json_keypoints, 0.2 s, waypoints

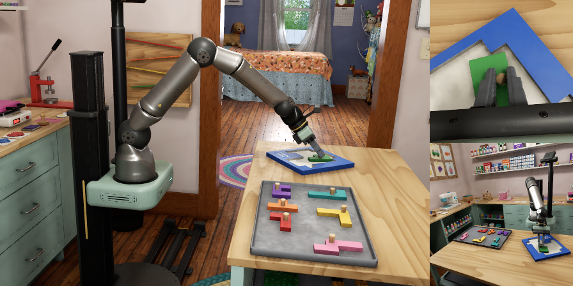R 703 142 44, 64 6 -76, 9 -100 -1, 13. Base. Camera 564 -1468 524, -15 95 -28, 99 16 3
{"arm": {"points": [626.1, 134.6, 135.2, 701.8, 158.5, 43.7, 704.7, 125.4, 43.5]}, "base": [0.0, 0.0, 0.000]}

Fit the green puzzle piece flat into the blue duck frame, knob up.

{"arm": {"points": [626.0, 134.6, 150.1, 702.4, 151.9, 58.6, 704.1, 132.0, 58.5]}, "base": [0.0, 0.2, 0.000]}
